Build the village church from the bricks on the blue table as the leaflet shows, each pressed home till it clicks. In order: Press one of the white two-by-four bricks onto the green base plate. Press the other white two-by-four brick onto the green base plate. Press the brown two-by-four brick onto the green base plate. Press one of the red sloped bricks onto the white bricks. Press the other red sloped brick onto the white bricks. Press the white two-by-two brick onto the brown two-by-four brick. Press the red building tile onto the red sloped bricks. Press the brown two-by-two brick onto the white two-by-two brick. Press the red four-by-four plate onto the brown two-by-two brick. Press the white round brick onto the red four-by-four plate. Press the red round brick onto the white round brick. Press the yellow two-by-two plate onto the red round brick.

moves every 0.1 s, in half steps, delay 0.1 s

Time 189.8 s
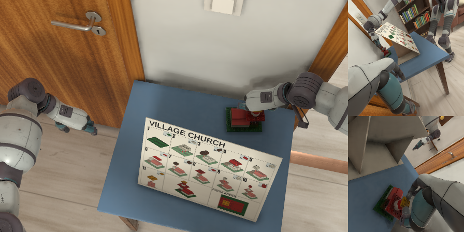C567 R562833399505595530400504502013t524534634i526579636m509556578e680769327 L410837377500600500401500512050t521490653i521394655m508446593e391758278

Rt503518491i504481490
hold
Rt501513495i502486494
Rt500505498i500495498
R500502500t499500500i499500500
R500500500t500499500i500501500
R500498500t500498500
R500494500t500498500i500502500
R500486500t500496500i499504500
R500464500t500494500i499508499m500499504
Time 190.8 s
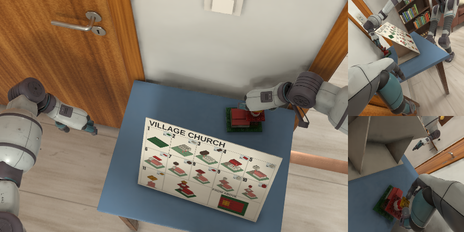C567 R562832399505595530400504502016t524532634i526581636m509556578e680769327 L410837377500600500401500512050t521490653i521394655m508446593e391758278

R503440497t500492500i498510499m500500507e502476501
R527426481491500502500t497491506i498511503m500500507e517468484
R552424463482500503500t496490511i498508507m500500508e536466463
R570426452476500503500t498490515i497510514m500500506e544472450
R576432447474500505500t500491513i498510516m500499506
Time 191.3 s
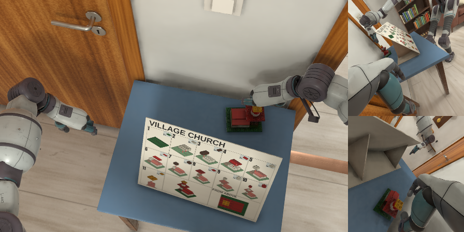C567 R569816394503597523400503502037t521518642i523596641m509555588e687762320 L410837377500600500401500512050t521490653i521394655m509446593e391758278

R573440449474500505500t503494508
R569452451474500503500t502498503i500504504
R556472460477500501500i500501501
R544490471483500501500t499499500
R523500484489500501500
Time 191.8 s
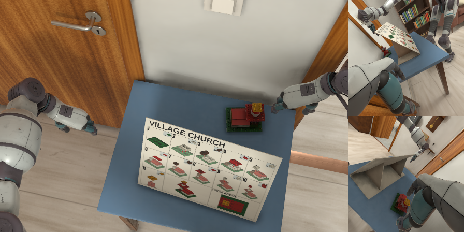C567 R585804381500600503400500502048t523512653i521606655m509554593e695759309 L410837377500600500401500512050t521490653i521394655m508446593e391758278

R510502495t499499500
hold
hold
hold
hold
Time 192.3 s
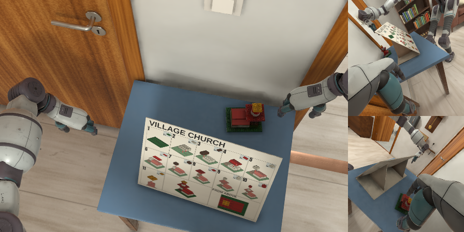C567 R587804380500600500400500502049t522510653i521606655m509554593e696759308 L410837377500600500401500512050t521490653i521394655m509446593e391758278

hold
hold
hold
hold
hold
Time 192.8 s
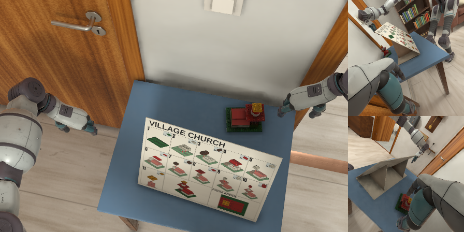C567 R587804380500600500400500502049t521510653i521606655m509554593e696759308 L410837377500600500401500512050t521490653i521394655m509446593e391758278

hold
hold
hold
hold
hold
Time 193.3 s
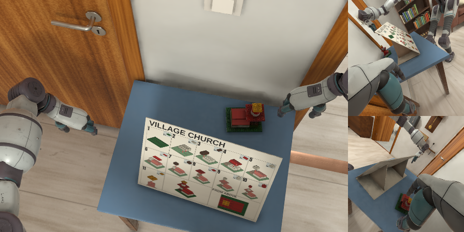C567 R588804380500600500400500502049t521510653i521606655m509554593e696759308 L410837377500600500401500512050t521490653i521394655m509446593e391758278

done
